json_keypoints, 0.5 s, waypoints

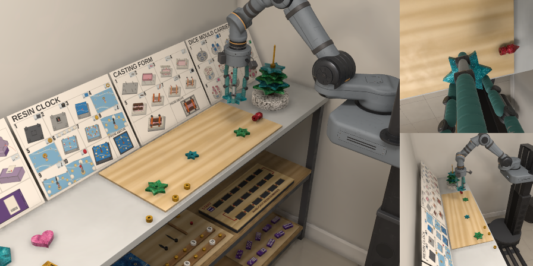R 591 45 166, 1 1 -100, 49 -87 0, 57. Base. Camera -415 1504 1075, 54 -66 -52, -78 -63 1
{"arm": {"points": [590.3, 44.2, 286.3, 572.6, 78.6, 166.4, 610.3, 11.2, 166.3]}, "base": [0.0, 0.0, 0.000]}

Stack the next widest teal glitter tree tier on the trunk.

{"arm": {"points": [624.9, -116.4, 400.5, 613.9, -81.8, 280.6, 636.6, -150.0, 280.3]}, "base": [0.0, -0.1, 0.000]}
